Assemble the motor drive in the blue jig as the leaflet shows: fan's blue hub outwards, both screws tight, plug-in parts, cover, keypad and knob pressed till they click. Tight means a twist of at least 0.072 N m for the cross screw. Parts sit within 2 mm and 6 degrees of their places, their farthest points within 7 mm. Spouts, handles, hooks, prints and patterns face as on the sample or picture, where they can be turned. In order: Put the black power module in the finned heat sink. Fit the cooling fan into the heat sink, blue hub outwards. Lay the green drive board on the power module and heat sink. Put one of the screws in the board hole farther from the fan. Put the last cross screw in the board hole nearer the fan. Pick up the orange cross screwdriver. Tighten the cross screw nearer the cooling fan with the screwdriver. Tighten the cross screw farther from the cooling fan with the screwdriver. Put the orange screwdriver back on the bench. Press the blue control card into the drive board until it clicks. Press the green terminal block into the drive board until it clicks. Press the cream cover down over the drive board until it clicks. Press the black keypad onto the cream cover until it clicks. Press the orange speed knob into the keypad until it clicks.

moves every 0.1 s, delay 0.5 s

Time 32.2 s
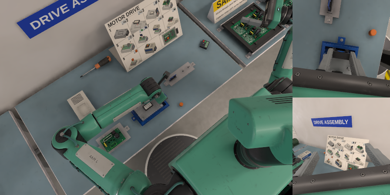C570 R600664407406507533533496594110e657737336 L519751345525594522562501421039e433692275

L500509499
L500506499
hold
L500500498
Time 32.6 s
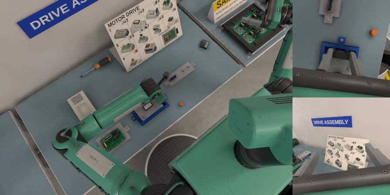C570 R600664407406507533533496594110e657737336 L519754345525594522562501421039e434694274

hold
hold
L500500498500500500510
L500500498500500500508
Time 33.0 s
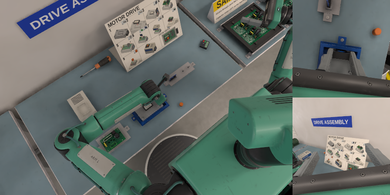C570 R600664407406507533533496594110e657737336 L519757345525594522562501421039e434695274

L500500499
hold
L500497499
L500492499
L500490499
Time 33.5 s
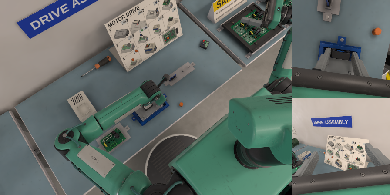C570 R600664407406507533533496594110e657737336 L519757345526594522562501421047e434695274

L500490499
L500492499
hold
hold
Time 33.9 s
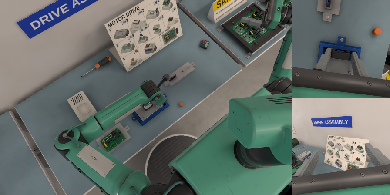C570 R600664407406507533533496594110e657737336 L519756345525594522562501421047e434695274

hold
L496492495501500499540
L491485491501500499540
L481482482502500498534e482487477
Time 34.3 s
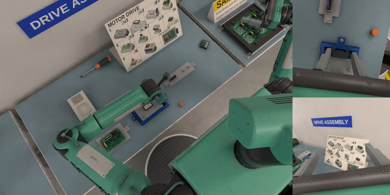C570 R600664407406507533533496594110e657737336 L519753345525594522562501421047e434694274

L473482474502500497500e475485463
L466485467503500496500e473487449
L463489465503500496500e475488441
L462492464503500496500e479487437
L462494464503500495500e484486435
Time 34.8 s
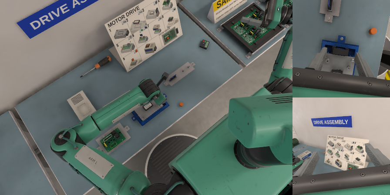C570 R600664407406507533533496594110e657737336 L516749343527594523562502421086e429690269

L462496464503500495500e488484433
L462498464503500496500
L462500464503500496500
L462502464503500496500
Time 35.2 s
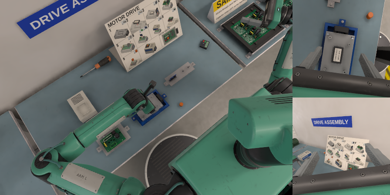C570 R600664406406507533533496594110e657737336 L501744329532591527562502421089e419685244

L462504464503500496500
L462506465503500495500
L465510468503500496500
L470514472503501497500
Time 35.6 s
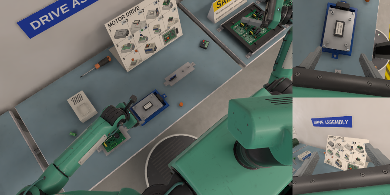C570 R600664406406507533533496594110e657737337 L483742311538587532562501422089e416678215

L480515481502501498500
L490513490
L497508496
L500502498500500500500
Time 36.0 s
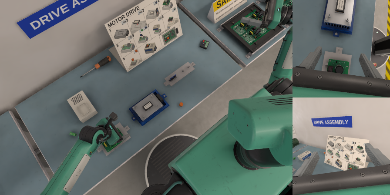C570 R600664406406507533533496594110e657737337 L468744298543583536562501422089e420671191

L501500499
hold
hold
hold
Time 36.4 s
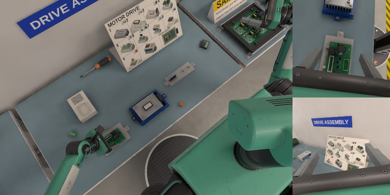C570 R600664406406507533533496594110e657737337 L461751290546581537562501421089e422670186

L501499500
hold
L501499500
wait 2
L501507499
L501515499
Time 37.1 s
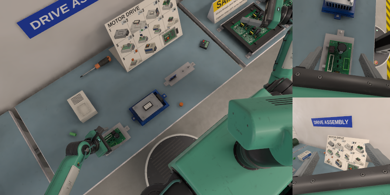C570 R600664406406507533533496594110e657737337 L461751290546581537562501421089e422670186

L501522500e497506509
L500525500
L500522500
L501516499499499500500
L500508499
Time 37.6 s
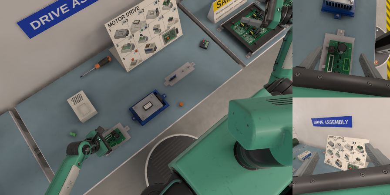C570 R600664406406507533533496594110e657737337 L461755291546581537562501421089e422671187

hold
hold
L501499499
L501499499500500500469
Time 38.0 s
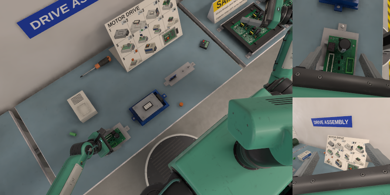C570 R600664406406507533533496594110e657737336 L461764291546581537562501422089e421674191

hold
hold
hold
L500498499
L500491499
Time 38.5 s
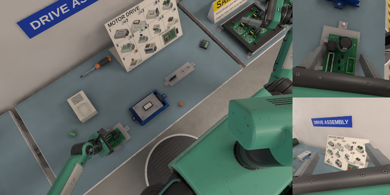C570 R600664406406507533533496594110e657737336 L461764291546581537562501422085e421675191

L502483501
L511476509
L521473519
L529475527
L534480531501501500500
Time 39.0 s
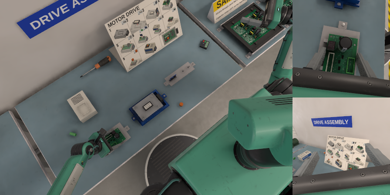C570 R600664406406507533533496594110e657737336 L461763290546581537562500422071e421674190

L536483533e492512540
L536486534e493512546
L537489534
L537493534
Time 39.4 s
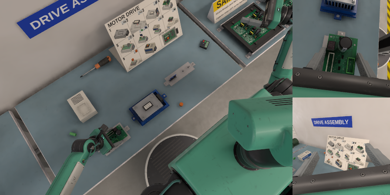C570 R600664406406507533533496594110e657737336 L467754296546581537562500422071e420674195

L537496534
L537499534
L535504531e509518549
L529509526e510516541
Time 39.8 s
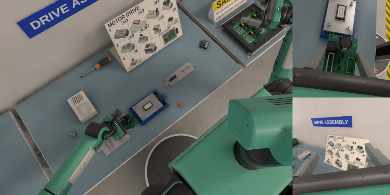C570 R600664406406507533533496594110e657737337 L482748311546581537562501421071e417680214

L519512517e509514526
L509512508e506510513
L503507501501500500500
hold
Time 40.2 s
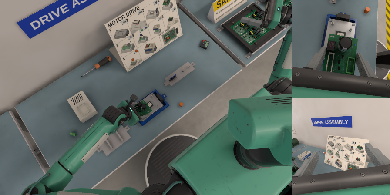C570 R600664407406507533533496594110e657737336 L498747327546581537562501421071e419688236

hold
hold
L500499499
hold
